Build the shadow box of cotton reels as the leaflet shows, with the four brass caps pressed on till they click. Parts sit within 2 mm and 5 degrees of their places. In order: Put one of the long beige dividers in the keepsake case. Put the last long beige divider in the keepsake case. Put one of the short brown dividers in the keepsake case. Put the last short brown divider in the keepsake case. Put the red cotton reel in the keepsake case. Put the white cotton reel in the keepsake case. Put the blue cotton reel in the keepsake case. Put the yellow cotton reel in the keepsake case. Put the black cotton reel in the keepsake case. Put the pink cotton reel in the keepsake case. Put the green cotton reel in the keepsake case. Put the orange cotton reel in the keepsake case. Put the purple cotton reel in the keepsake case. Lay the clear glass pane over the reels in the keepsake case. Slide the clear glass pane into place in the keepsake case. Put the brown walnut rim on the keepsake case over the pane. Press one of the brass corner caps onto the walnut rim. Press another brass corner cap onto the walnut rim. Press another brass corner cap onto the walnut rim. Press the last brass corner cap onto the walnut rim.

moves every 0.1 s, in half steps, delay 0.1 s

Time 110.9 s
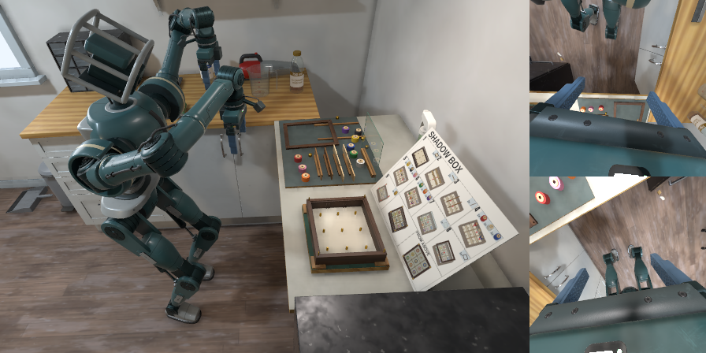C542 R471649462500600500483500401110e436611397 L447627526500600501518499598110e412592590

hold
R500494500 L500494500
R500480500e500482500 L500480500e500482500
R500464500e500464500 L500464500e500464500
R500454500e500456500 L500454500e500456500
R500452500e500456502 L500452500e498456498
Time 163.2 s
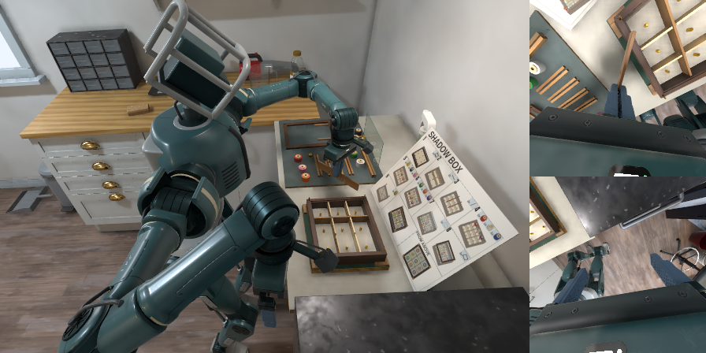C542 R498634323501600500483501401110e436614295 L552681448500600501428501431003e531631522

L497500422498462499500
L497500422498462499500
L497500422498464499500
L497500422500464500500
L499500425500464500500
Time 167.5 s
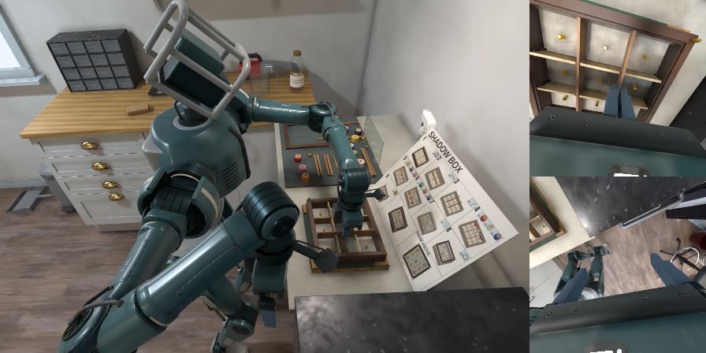C542 R498634323501600500483501401110e436614295 L551695399501600500501500400003e540637473

L500514500
L501508498
hold
hold
hold
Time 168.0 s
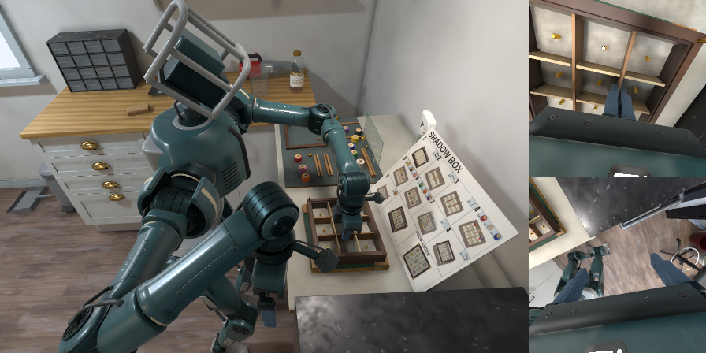C542 R498634323501600500483501401110e436614295 L551698398501600500500500400003e540639473

L500500500500500500513
hold
hold
hold
L500494500
L500484500
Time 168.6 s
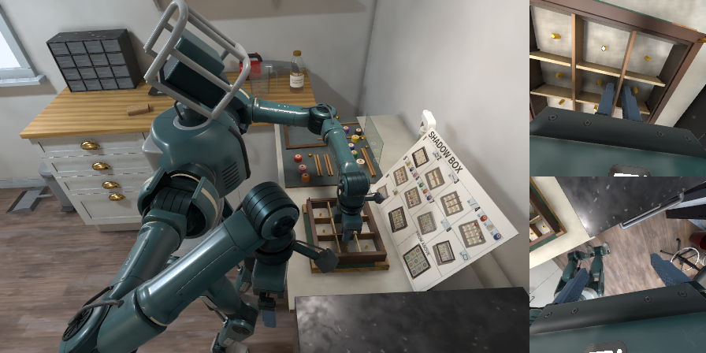C542 R498634323501600500483501401110e436614295 L551698398501600500500500400016e540639473

L500468506
L497454518498504499500
L490458543497514497500
L483476574496524493500
L477492593495530490529
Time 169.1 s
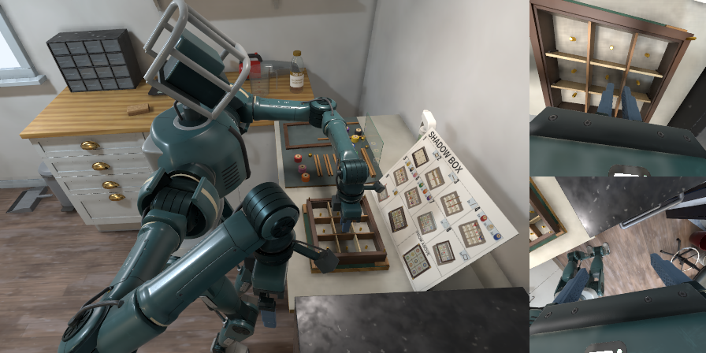C542 R498634323501600501483501401110e436614295 L550689403502600498496499400016e541634479

L477498602495532490500
L475500601494534492500
L475502601494534492500
L475502601495534490500
L475502601495532490500
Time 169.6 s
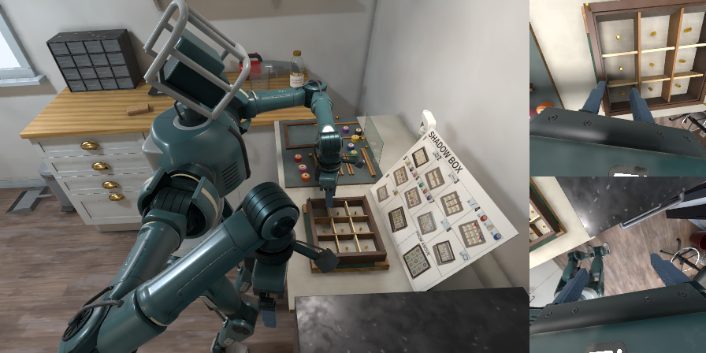C542 R498634323501600501483501401110e436614295 L543688430510599490466494406045e536634511

L476502599494532492500
L476500599494532492500
L475500601494534492500
L476500599495534490500
L476500599493532490500
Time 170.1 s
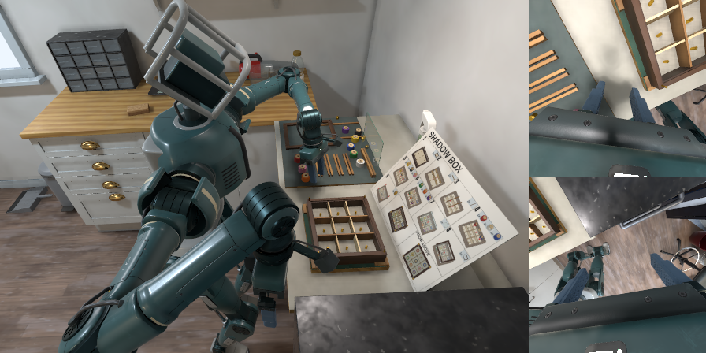C542 R498634323501600501483501401110e436614295 L536688458515597480437493422045e514634543

L473500601492532491500
L473500601495532490500
L473500601495534490500
L474500597495532490500e359486520
L477502593495530490500
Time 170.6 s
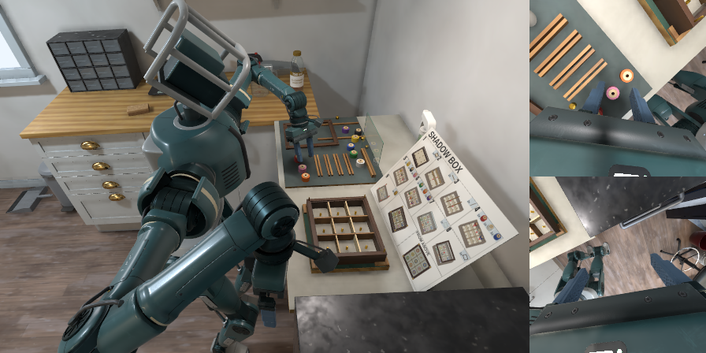C542 R498634323501600501483501401110e436614295 L529688485516594469416496446045e473629561

L482510578494526492500
L487526554497520495500
L492532529501512498500
L497526512
L499516504
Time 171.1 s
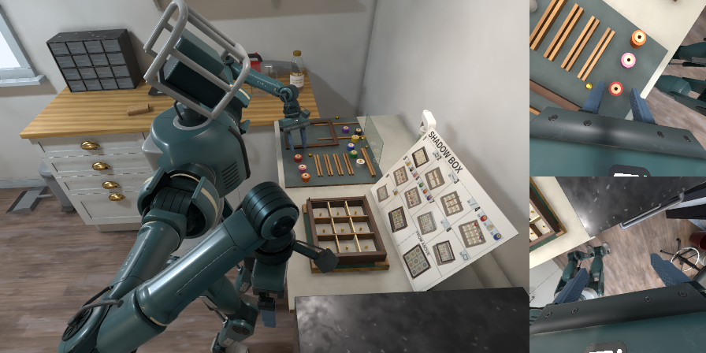C542 R497634323501600501483501401110e436614295 L524691503515591462407500464045e452627560

L500508500500500500500
L500502500
hold
hold
L500508500
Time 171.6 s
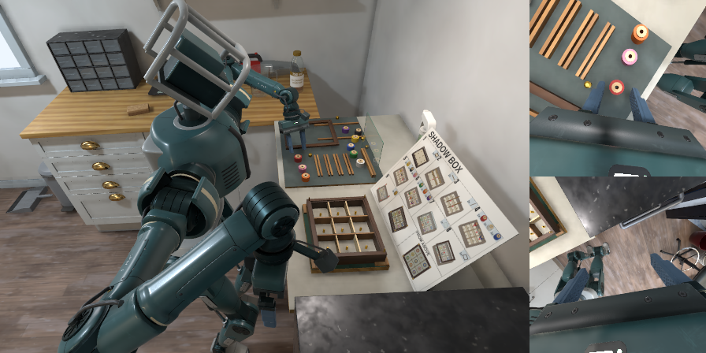C542 R498634323501600500483501401110e436614295 L524694504514591462406500465045e452627561

L501520498
L501530498
L501536498
L500530500
L500520500
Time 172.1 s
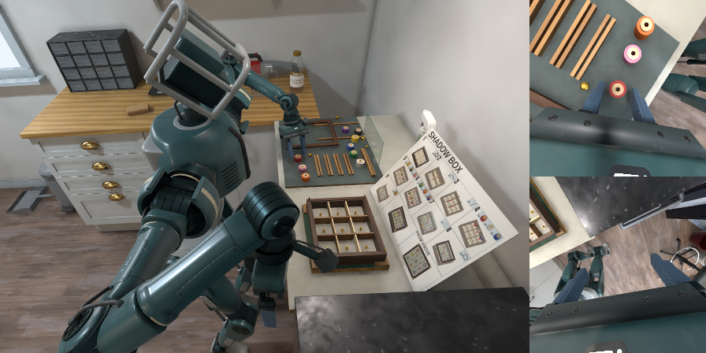C542 R498634323501600500483501401110e436614295 L524701503514591462406500465045e455627561

L500510500
hold
hold
L500500500502500501460
L500500500502500501460
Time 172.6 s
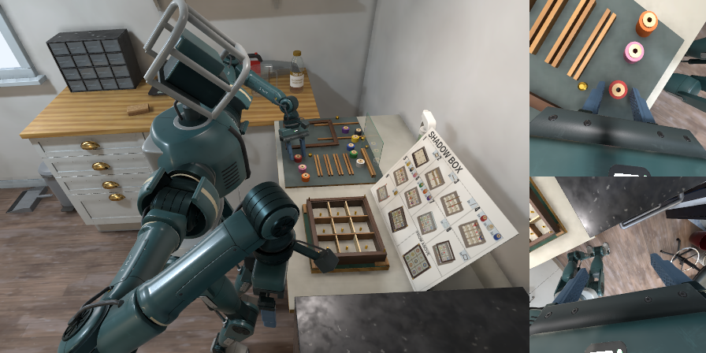C542 R498634323501600500483501401110e436614295 L524703503514591462406500465044e456627561

L500500500500500500460
hold
L500498500
L500488500
L500476500
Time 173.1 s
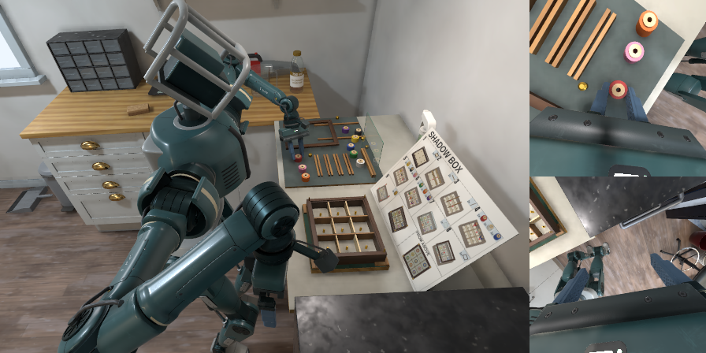C542 R498634323501600500483501401110e436614295 L524703503514592462406500465030e456627561

L501456498e482508499
L503436490500496500500
L515426471500488500500
L527430449499478502500
L536454433499472502500
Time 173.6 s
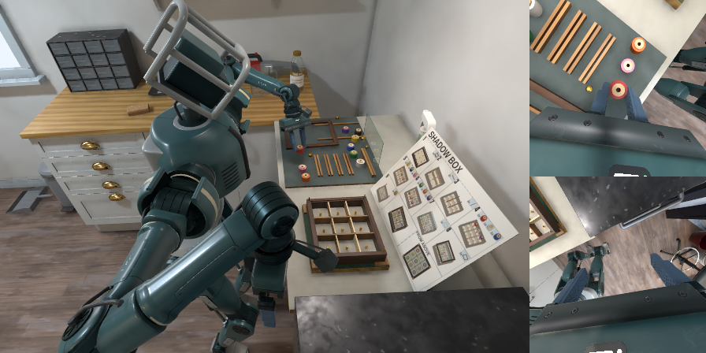C542 R497634323501600500483501401110e436614296 L526687499517592464409500458030e454628561

L540480424500468500500
L541494420498464499500
L542498418498464499500
L541500420500464500500
L541500422501464498500
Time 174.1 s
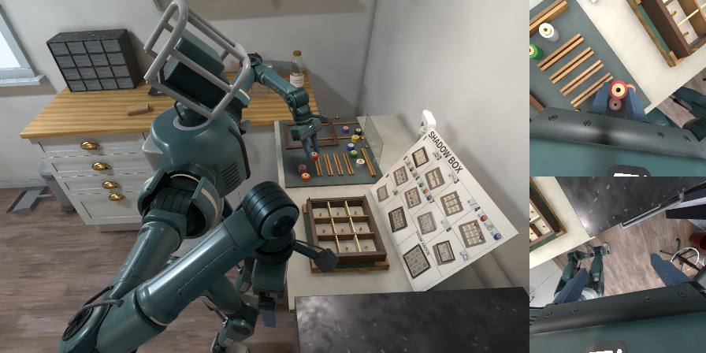C542 R498634323501600500483501401110e436614296 L537683478527592471427500432029e481631559

L541498422499464498500e620504443
L540498420498464499500e615502433
L540500420500464500500
L540502420500464500500
L541500422500464500500
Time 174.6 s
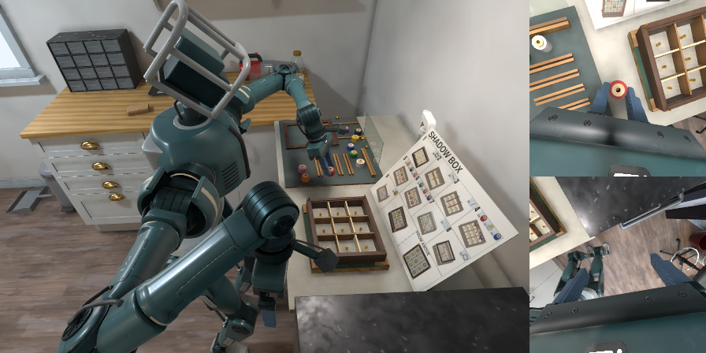C542 R498634323501600500483500401110e436614295 L549683456536592481454500411029e514633543

L538498424500464500500
L539498422498466499500
L538500424498466499500e552498398
L536504425501466498500e544500398
L532508432501470498500e532504409
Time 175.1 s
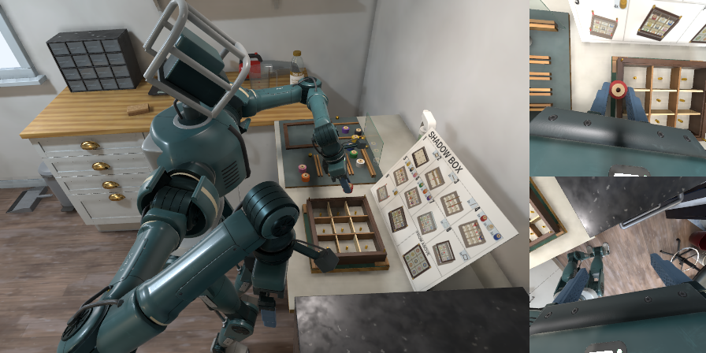C542 R498634323501600500483500401110e436614295 L560683434540592494486500401029e534635516

L524520451500478500500e519512435
L518526468498486499500e509512461
L508526486498492499500
L501520496
L500510500
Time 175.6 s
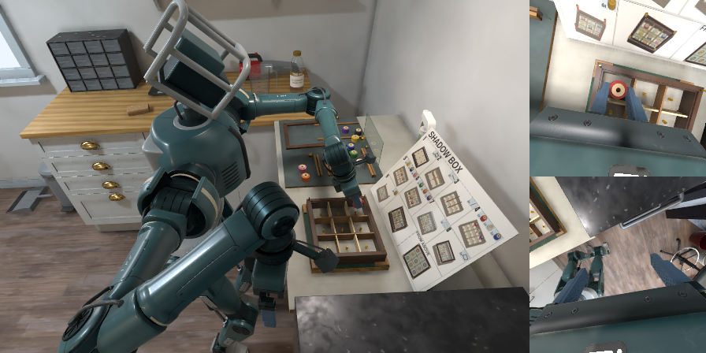C542 R498634323501600500483501401110e436614295 L565689424540591501502500400029e539637499

L500502500
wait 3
L500508500
L500518500
L498524499
L499524498500502500500
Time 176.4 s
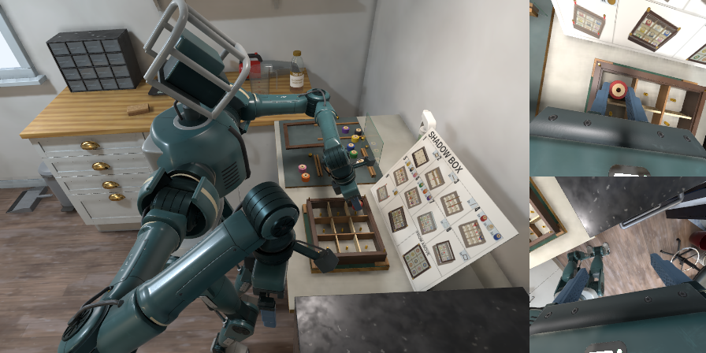C542 R498634323501600500483501401110e436614295 L565691424541591500502499400029e539639499

L501522498
L500520500
L500518500
L500514500
L500506500
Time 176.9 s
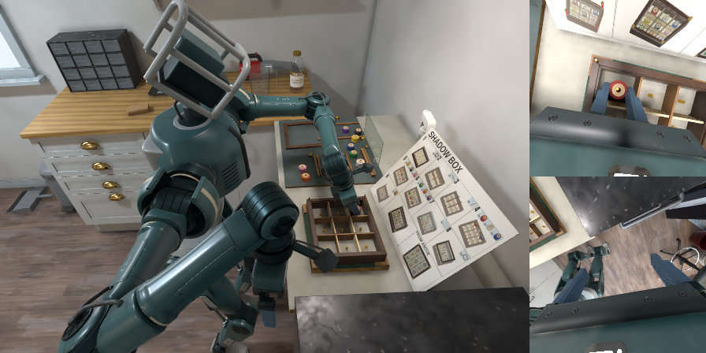C542 R497634323501600500483501401110e436614295 L565697424541591500501500400029e539642499

hold
hold
hold
L500500500500500500510
L500500500501500498507
hold
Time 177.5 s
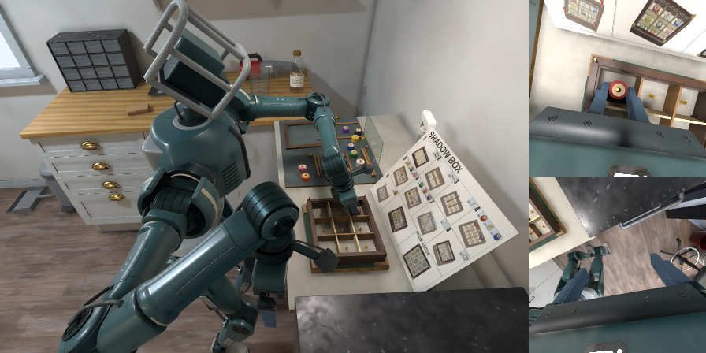C542 R498634323501600500483501401110e436614295 L565698424541591500501499400032e538642499

hold
L500494500
L500484500
L499466502
L501448504
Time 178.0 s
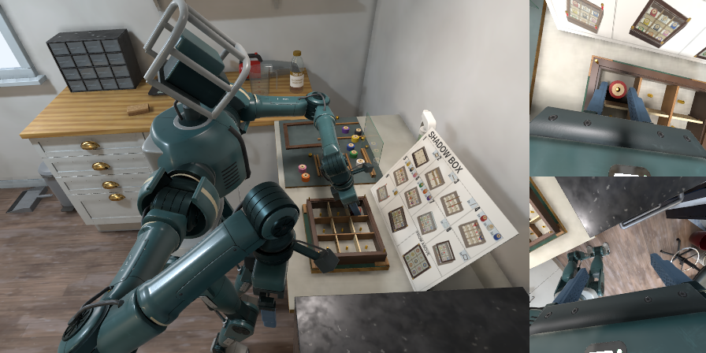C542 R498634323501600500483501401110e436614295 L565696424541591500501500400036e539641499

L507444525
L518454559501500496500
L525468586500500494500
L530484598500500492500
L531494602500500492509e460488590
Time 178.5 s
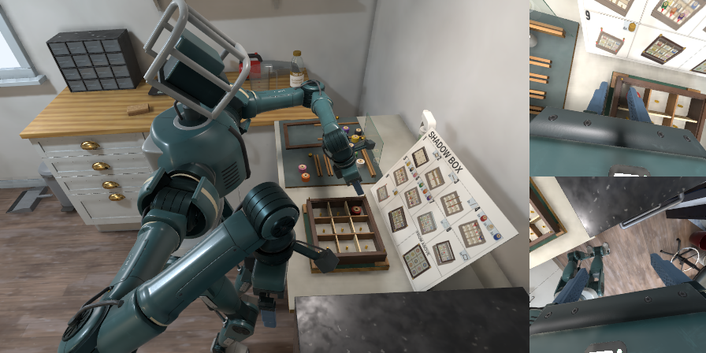C542 R498634323501600501483501401110e436614295 L569684439544590500501500400036e536635510

L531500602500500492500
L531500602500500492500
L531500602500500492500
L531500602500498492500
L529500602502498492500
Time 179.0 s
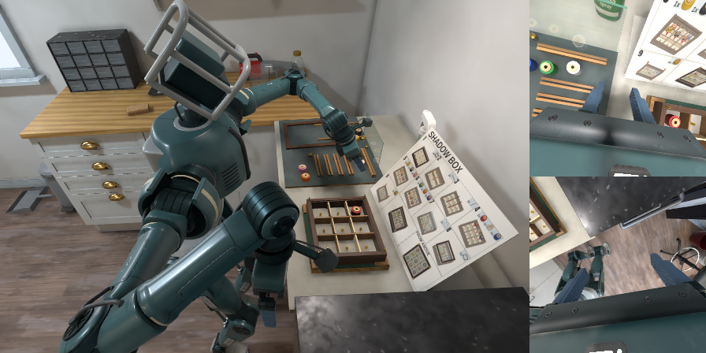C542 R498634323501600501483501401110e436614296 L578683467552586500501500400045e522634534

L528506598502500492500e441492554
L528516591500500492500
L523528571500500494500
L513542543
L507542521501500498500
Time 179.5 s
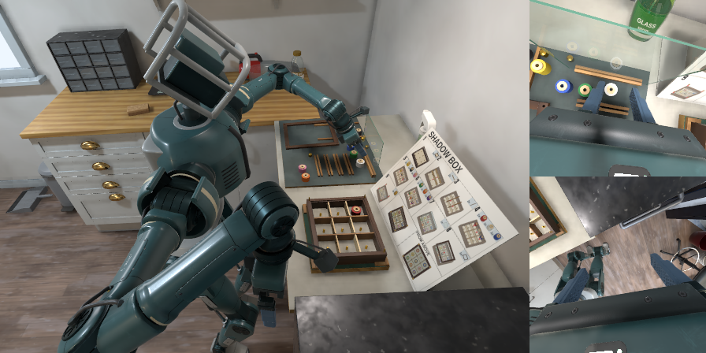C542 R498634323501600500483501401110e436614295 L585688490557582501501501400045e507634548

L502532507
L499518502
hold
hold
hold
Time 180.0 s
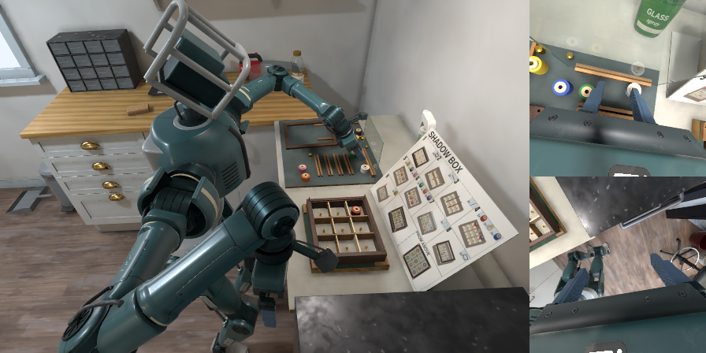C542 R498634323501600500483501401110e436614295 L585694492557582501501501400045e506636548

hold
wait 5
L500490500
L498478499500498500500
L487468494500492500500
L479464488500486500500
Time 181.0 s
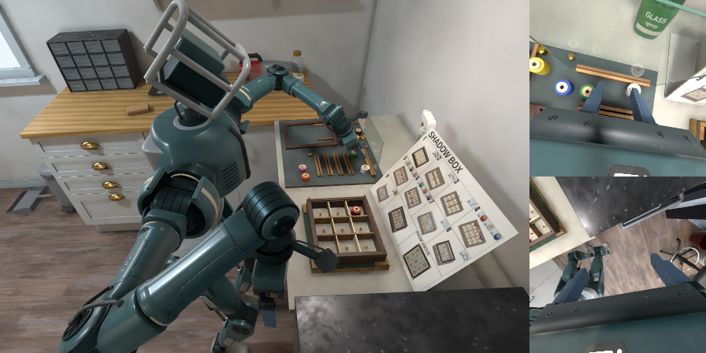C542 R498634323501600500483501401110e436614295 L585692492557582501501501400045e506636549

L477476479500476500500
L484492470499468502494
L513502470499468502500
L539508474500470500500e559506448
L540524482500478500500e546506455
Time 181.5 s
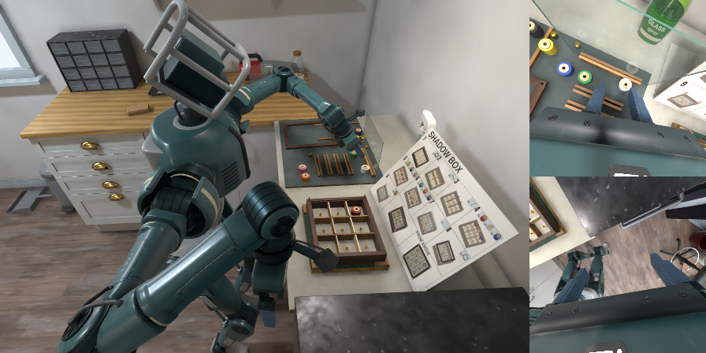C542 R497634323501600500483501401110e436614295 L581686487556582512521500402039e513636543

L526534491500488500500
L511530497
L502522499
hold
hold
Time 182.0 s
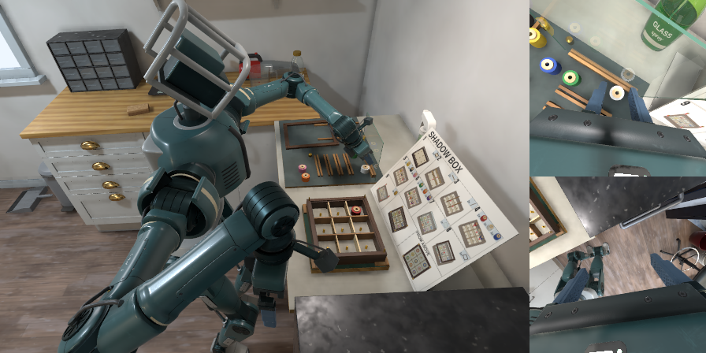C542 R498634323501600500483501401110e436614295 L588693483553582520535500406039e520638536

L500500500
hold
L500502500500498500500
L499508496
L498518493501500498500
L497532495
